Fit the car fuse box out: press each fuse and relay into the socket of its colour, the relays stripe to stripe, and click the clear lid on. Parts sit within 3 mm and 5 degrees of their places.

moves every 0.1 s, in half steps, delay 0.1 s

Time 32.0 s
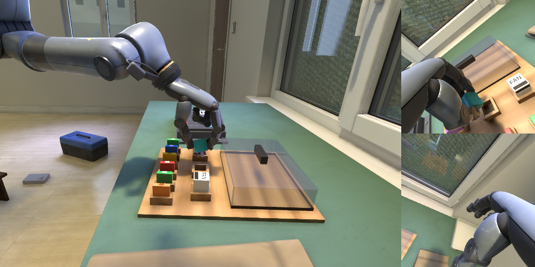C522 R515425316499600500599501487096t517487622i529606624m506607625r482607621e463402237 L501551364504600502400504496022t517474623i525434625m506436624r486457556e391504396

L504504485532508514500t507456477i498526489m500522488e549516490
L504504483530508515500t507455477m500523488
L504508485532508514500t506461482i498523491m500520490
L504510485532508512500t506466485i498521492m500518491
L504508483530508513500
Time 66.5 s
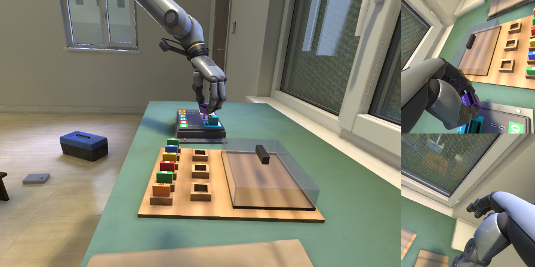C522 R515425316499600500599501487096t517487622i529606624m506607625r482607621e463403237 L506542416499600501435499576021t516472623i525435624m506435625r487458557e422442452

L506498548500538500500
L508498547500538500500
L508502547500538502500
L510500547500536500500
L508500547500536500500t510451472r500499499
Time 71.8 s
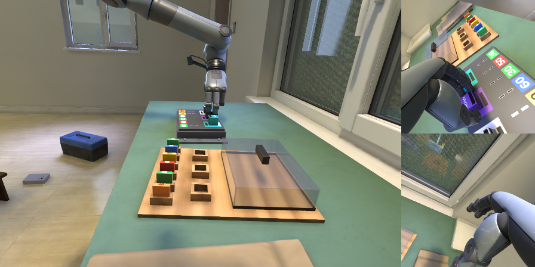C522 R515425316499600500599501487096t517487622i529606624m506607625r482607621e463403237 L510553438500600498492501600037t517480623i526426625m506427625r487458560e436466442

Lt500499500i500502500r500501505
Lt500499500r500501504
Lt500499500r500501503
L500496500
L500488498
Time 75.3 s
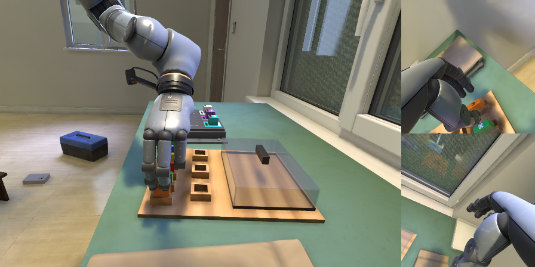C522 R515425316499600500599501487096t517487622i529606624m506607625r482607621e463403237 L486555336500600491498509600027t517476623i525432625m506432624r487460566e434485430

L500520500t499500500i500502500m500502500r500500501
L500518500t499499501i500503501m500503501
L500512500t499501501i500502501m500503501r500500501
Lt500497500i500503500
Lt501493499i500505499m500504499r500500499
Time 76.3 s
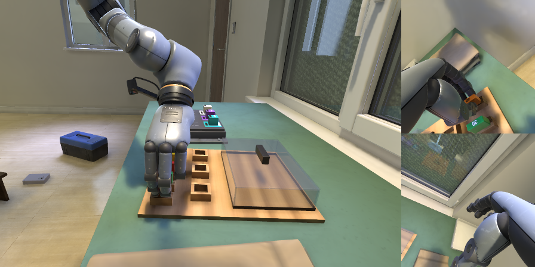C522 R515425316499600500599501487096t517487622i529606624m506607625r482607621e463403237 L486558336500600491498509600010t517466623i525440624m506439624r487460566e434486429

Lt508456472i498524489m500523487
Lt507459473i498524488r500500497
Lt508459473i498525488m500522488r500500497
Lm500522487r500500497
Lt508460473i498526487r500500497
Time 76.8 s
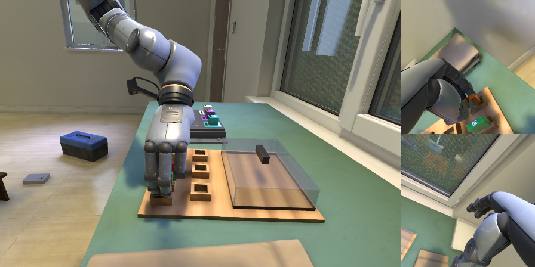C522 R515425316499600500599501487096t517487622i529606624m506607625r482607621e463403237 L486558336500600491498509600002t517460621i525442624m506442623r487460561e434486429

hold
Lr500499498
L500496500
L500476500
L500452504r500499498
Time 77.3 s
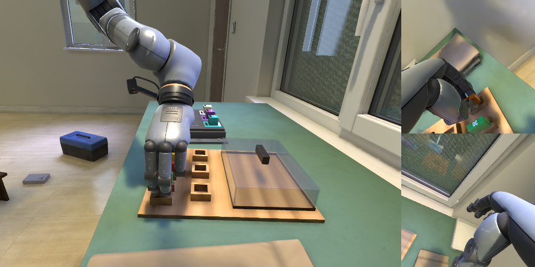C522 R515425316499600500599501487096t517487622i529606624m506607625r482607621e463403237 L486556336500600491498509600002t517460621i525442624m506442623r487459558e434486430

L500434516
L502426534
L504446564500498502500
L505474590
L506492602498498502500
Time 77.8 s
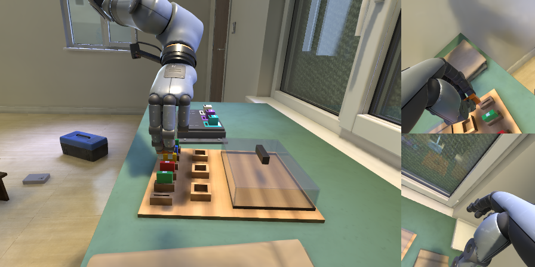C522 R515425316499600501599501487096t517487622i529606624m506607625r482607621e463403237 L487541353500600491497509600002t517460621i525442624m506442623r487458556e431472441

L508500604
L508502604498498502500
L508502602
L506502602500498502500
L506502602500496502500
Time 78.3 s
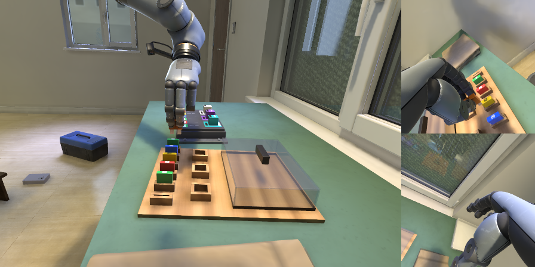C522 R515425316499600501599501487096t517487622i529606624m506607625r482607621e463403237 L488541378500599489495511599002t517460621i525442624m506442623r487458556e423456449

L506502604
L508502604500498500500
L508502602
L506502602500498502500
L506500602
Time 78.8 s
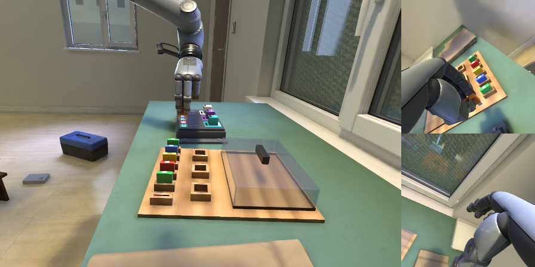C522 R515425316499600501599501487096t517487622i529606624m506607625r482607621e463403237 L490541407500599488493512599002t517460621i525442624m506442623r487458556e418451451

L508500602500498502500
L508502604500498502500
L508502604500498502500
L506502602500498502500e516512496
L508500600e521514493
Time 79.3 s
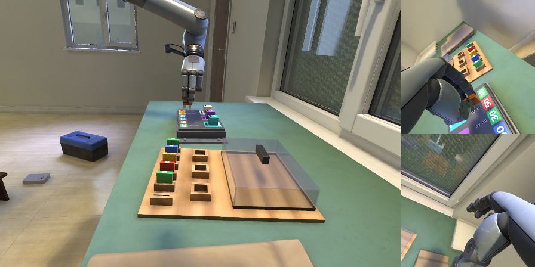C522 R515425316499600500599501487096t517487622i529606624m506607625r482607621e463403237 L491541436499599487491513599002t517460621i525442624m506442623r487458556e419455450

L508500598500498500500e531518492
L507502592
L506506568
L505510542t508460475i498527486r500499500
L502514520
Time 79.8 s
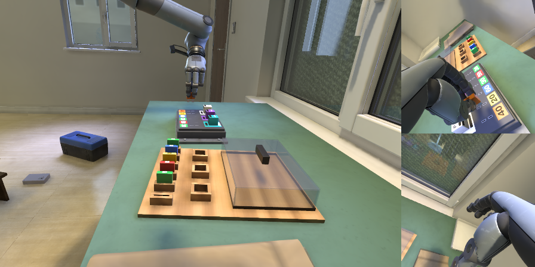C522 R515425316499600500599501487096t517487622i529606624m506607625r482607621e463403237 L493543457499599486490514598002t517461621i524442624m506442623r486457556e427460447

L501514506
hold
hold
hold
hold
L500510498
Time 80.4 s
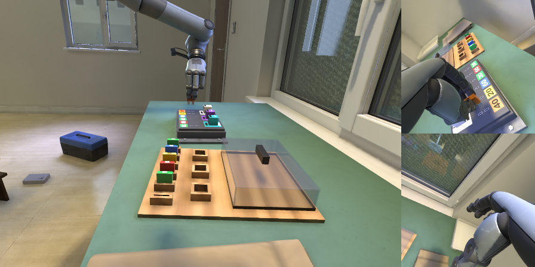C522 R515425316499600500599501487096t517487622i529606624m506607625r482607621e463402237 L493544457499599486490513599002t517461621i524442624m506442623r486457556e428462446

L502520498
L502524498500498500500
L500522500
L500516500
L500512500
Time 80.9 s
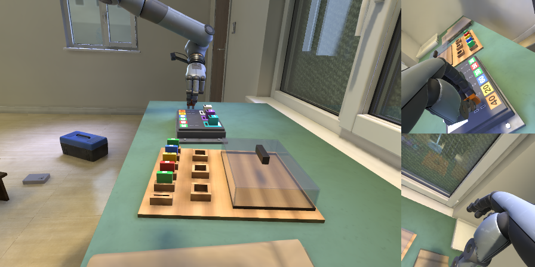C522 R515425316499600500599501487096t517487622i529606624m506607625r482607621e463402237 L493550457499599486489514598002t517461621i524442624m506442623r486457556e431465444

L498510500
L500508500
L500508500
L500512500
hold
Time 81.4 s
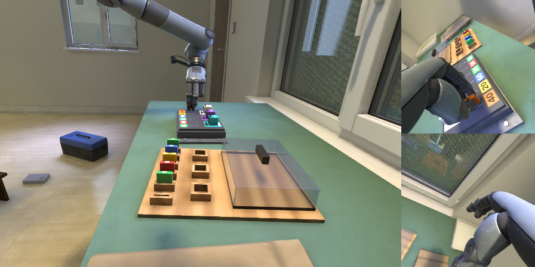C522 R515425316499600501599501487096t517487622i529606624m506607625r482607621e463402237 L493552457499599486489513598002t517461621i524442624m506442623r486457556e432467443

hold
hold
hold
L500514500
L500524500
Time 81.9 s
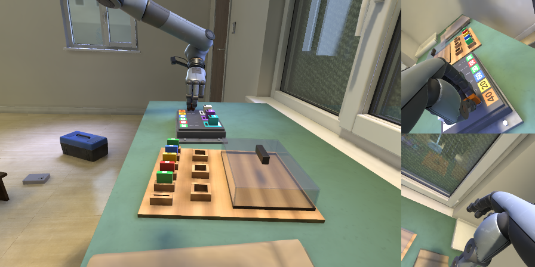C522 R515425316499600501599501487096t517487622i529606624m506607625r482607621e463402237 L493553457499599486489513598002t517461621i524442624m506442623r486457556e433467443

L500528500
L500530500t508459472i498524488
L500526500
hold
hold
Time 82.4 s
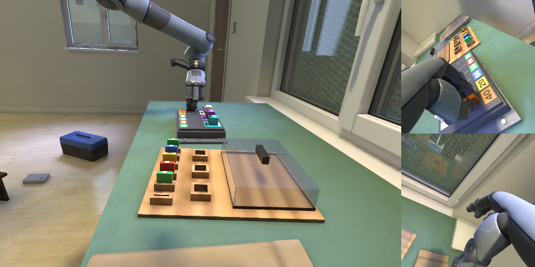C522 R514425315499600501599501487096t517487622i529606624m506607625r482607621e463402237 L493554457499599486489513598001t517460621i524442624m506442623r486457556e434469442

L500518500
L500510500
L500502500
L500498500
L500496500
hold
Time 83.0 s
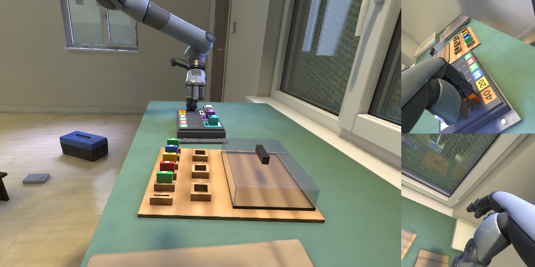C522 R515425316499600500599501487096t517487622i529606624m506607625r482607621e463403237 L493554457499599486489513598002t516460621i524442624m506442623r486457556e433468443

hold
Lt504477489i499513495m500512494
Lt500499500i500501500m500501500
Lt500501500i500499500m500499500
Lt500501500i500498500m500499500
L500500500t500501499m500498499
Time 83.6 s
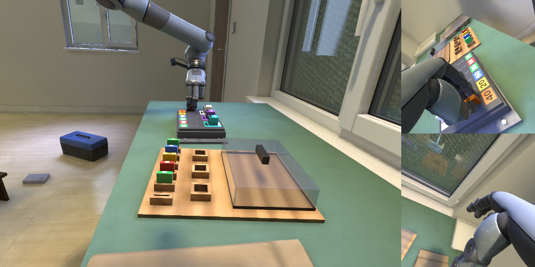C522 R515425316499600500599501487096t517487622i529606624m506607625r482607621e463402237 L493554457499599486489513598007t516464622i525440624m506440624r486457556e433468443

Li500498499
L500500498
Li500499500
L500496498t501503502m500499501r500503510
L500492498t501494499i500504499m500503499r500503508
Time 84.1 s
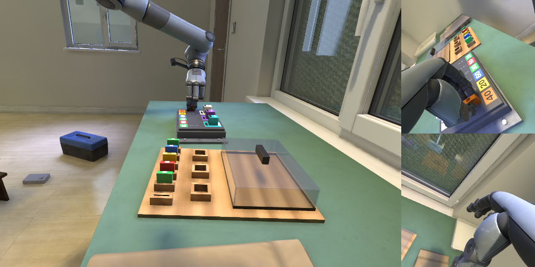C522 R515425316499600500599501487096t517487622i529606624m506607625r482607621e463402237 L493553457499599486489513598010t517465622i525438624m506439623r487458559e432468443

L499482494t502483494i499509497m500508497r500501503
L496466484t500504502i500498501m500498501r500500503
L495462458t500508502e459460525
L491474425500502500500
L488488403t500504501
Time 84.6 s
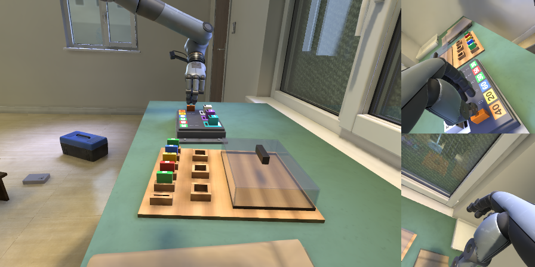C522 R515425316499600500599501487096t517487622i529606624m506607625r482607621e463402237 L492546448499599487489513599015t517469623i525438625m506438624r487460566e424460448

L488496397500502498500
L490498398500502498500t500499500
L488500399500504500500e485482506
L490500398e495482505
L490498398500502498500
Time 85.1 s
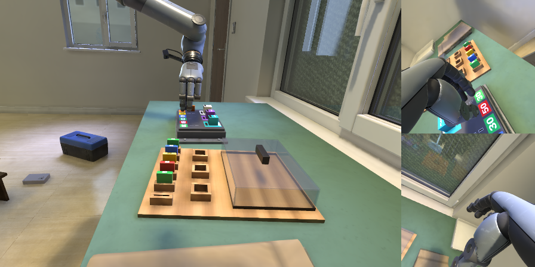C522 R515425316499600500599501487096t517487622i529606624m506607625r482607621e463402237 L490546417499599489492511599015t517469624i525437625m506437624r487460566e417455450

L490498398500504498500
L488498399502504498500
L490498398
L490498400500502498500e518510496
L490498398500504498500e523516493
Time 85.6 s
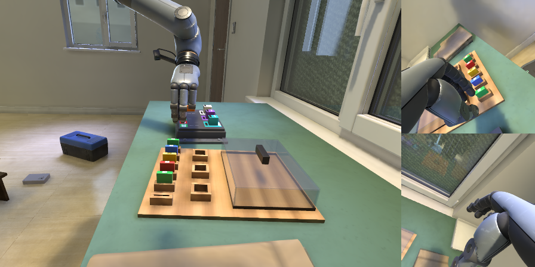C522 R515425316499600500599501487096t517487622i529606624m506607625r482607621e463402237 L487546392500600490495510599015t517469624i525437625m506437624r487460566e419456450

L490498398e523526489
L490504402500502498500e522534485
L491516410500502498500
L492526436
L496534470500502500500
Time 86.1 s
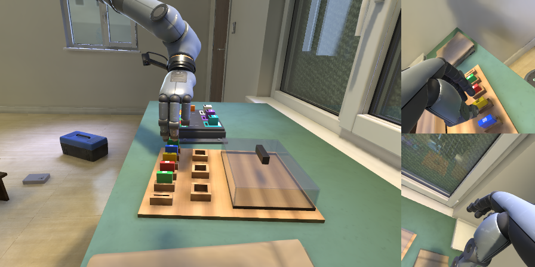C522 R515425316499600500599501487096t517487622i529606624m506607625r482607621e463402237 L485549367500600491497509600015t517469624i525437625m506437624r487460566e425466445

L499530492
hold
hold
hold
hold
L500502500
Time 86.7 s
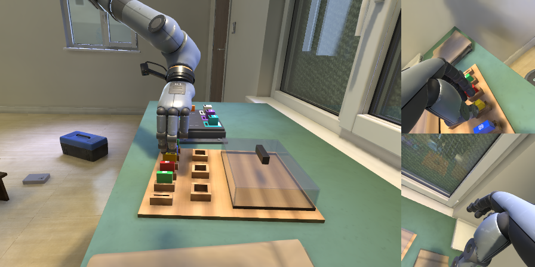C522 R515425316499600500599501487096t517487622i529606624m506607625r482607621e463402237 L485553366500600491498509600015t517469624i525437625m506437624r487460566e425469444

L502506502
L502514502
L500522500
L500522498
L500514500
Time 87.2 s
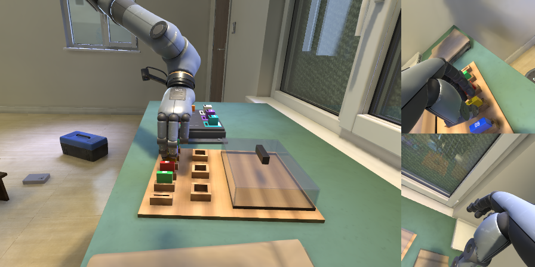C522 R515425316499600500599501487096t517487622i529606624m506607625r482607621e463402237 L486557366500600491498509600015t517469624i525437625m506437624r487460566e426471443

L498508500
hold
L500500500
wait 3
Lt500495500i500505500m500505500
hold
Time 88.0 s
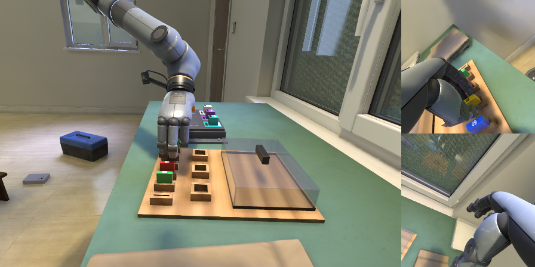C522 R515425316499600500599501487096t517487622i529606624m506607625r482607621e463402237 L486558366500600491498509600013t517468624i525438625m506438624r487460566e426472442

Lt500495500i499506500m500505500
Lt500496500i499506500m500505500
Lt501492497i500505498m500504498
Lt504471487i499514493m500513493r500500498
Lt507456473i498522488m500520487r500500497
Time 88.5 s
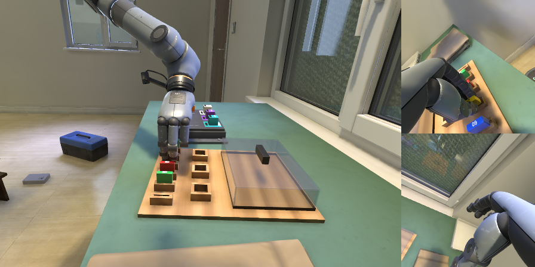C522 R515425316499600500599501487096t517487622i529606624m506607625r482607621e463402237 L486558366500600491498509600003t517463623i524443624m506443624r487460566e426472442

Lt508453467i498526486m500523485r500500497
Lt509453468i498527486r500500497
Lt509454469m500524485r500500497
Lr500500497
Lr500500497
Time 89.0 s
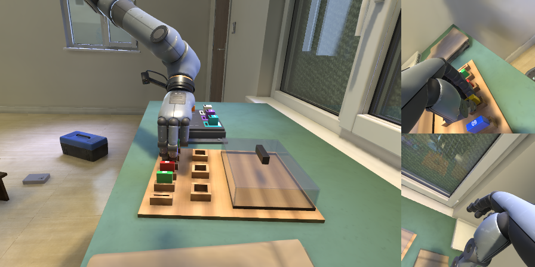C522 R515425316499600500599501487096t517487622i529606624m506607625r482607621e463402237 L486558366500600491498509600002t516461622i524443625m506443624r487460560e426472442

hold
L500486500r500499498
L500460500
L499438512500498500500
L502424534t510455469r500499499
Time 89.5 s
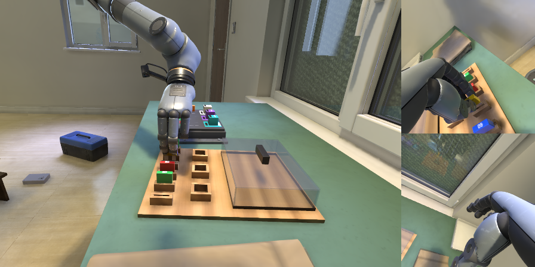C522 R515425316499600500599501487096t517487622i529606624m506607625r482607621e463402237 L486550367500600491497509600002t516461622i524443625m506443624r487459558e425466445

L507434562500498500500
L511466589
L512490605500498502500
L513500611502496502500
L513502611502496502500
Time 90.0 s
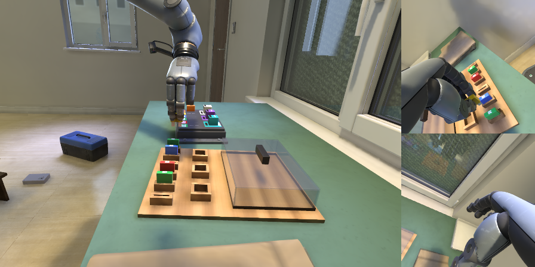C522 R515425316499600500599501487096t517487622i529606624m506607625r482607621e463402237 L488541391500600492495508600002t516461622i524443625m506443624r487458557e420451451

L513502609
L513500609500496500500
L511502611502496500500e492498501
L511502611502498502500e502500500
L513500609502498502500e512506499
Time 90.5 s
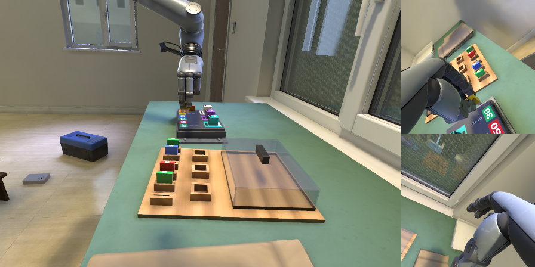C522 R515425316499600501599501487096t517487622i529606624m506607625r482607621e463402237 L491541425500600492492508599002t516461622i524443625m506443624r487458557e417450451

L515500607
L512502605502498502500
L510506587
L507510562502498500500
L504514534
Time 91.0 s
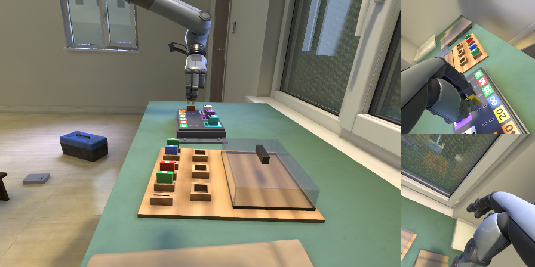C522 R515425316499600500599501487096t517487622i529606624m506607625r482607621e463403237 L493542447500600492490508599002t516461622i524443625m506443624r487458557e422456449

L501514512
L500510502i498528485r500499499
hold
hold
hold
L500510502498500498500
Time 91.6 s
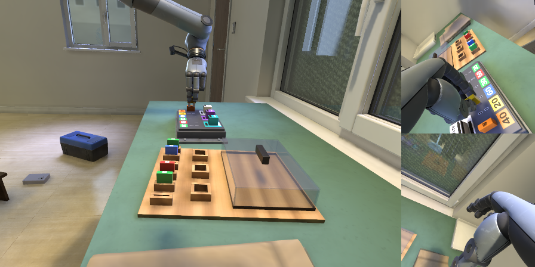C522 R515425316499600500599501487096t517487622i529606624m506607625r482607621e463403237 L494544449500600492490508599002t516461622i524443625m506443624r486457556e423458449

L500520502496500496500
L500524500
L500522500
L500518498
L500510500500500500500
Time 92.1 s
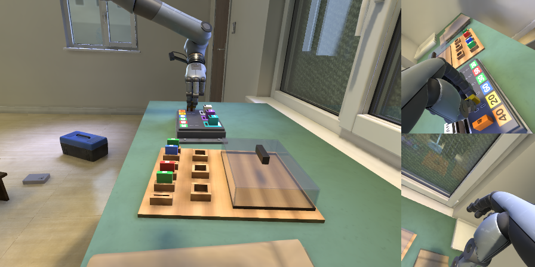C522 R515425316499600500599501487096t517487622i529606624m506607625r482607621e463403237 L494550449502600490490510599002t516461622i524443625m506443624r486457556e424463447

L500508500
L500508500
L500510500
L500512500
L500510500
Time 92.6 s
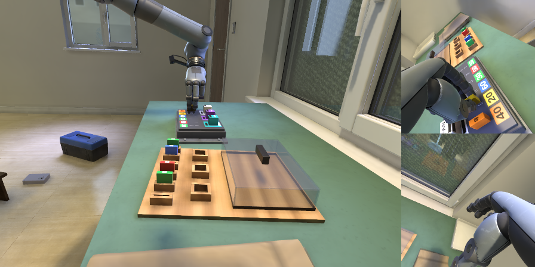C522 R515425316499600501599501487096t517487622i529606624m506607625r482607621e463402237 L494552449502599490490510599001t516461622i524443625m506443624r486457556e425464446

hold
hold
L500516500
L500526500
L500526500t510456470i498529484m500525484
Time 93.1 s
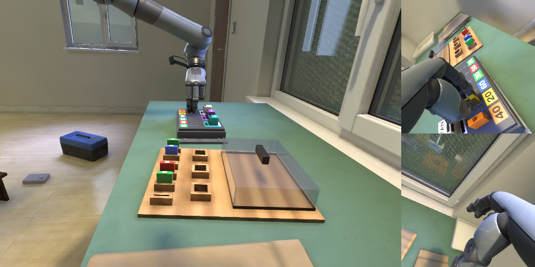C522 R515425316499600501599501487096t517487622i529606624m506607625r482607621e463402237 L494553449502599490490510599001t516461622i524443625m506443624r486457556e426465445

L498530500t509455469i498527486m500524485
hold
hold
hold
L500518500
L500510500e504496502
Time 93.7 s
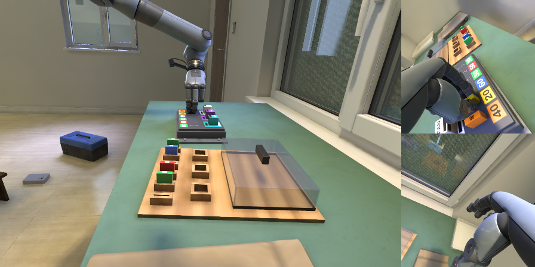C522 R514425315499600501599501487096t517487622i529606624m506607625r482607621e463403237 L493554449502599490490510599001t516461622i524443625m506443624r486457556e426466445

L500502500
L500498500
L500496500
hold
hold
Lt504474488i499514494m500513493
